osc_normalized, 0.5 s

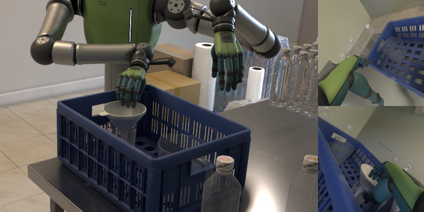R 474 204 161, 50 6 -87, 86 8 50, 44, tips 15 17 125, 21 76 125, 4 76 125, -12 77 122, -28 79 109. L 482 459 280, 0 0 -100, -92 -40 0, 96, tips 15 12 123, 21 -106 124, 4 -106 125, -13 -107 122, -28 -104 102. Camera 1832 641 692, -91 -24 -35, -27 96 6

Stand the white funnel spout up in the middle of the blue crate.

[0.022, 0.007, -0.036, 0.000, 0.000, 0.000, 0.30, 0.003, 0.040, 0.002, 0.000, -0.032, 0.000, 0.000, -0.032, 0.000, 0.000, -0.031, 0.000, -0.001, -0.022, 0.000, 0.000, 0.000, 0.000, 0.000, 0.000, 0.000, -1.00, 0.000, 0.000, 0.000, 0.000, 0.000, 0.000, 0.000, 0.000, 0.000, 0.000, 0.000, 0.000, 0.000, 0.000, 0.000]
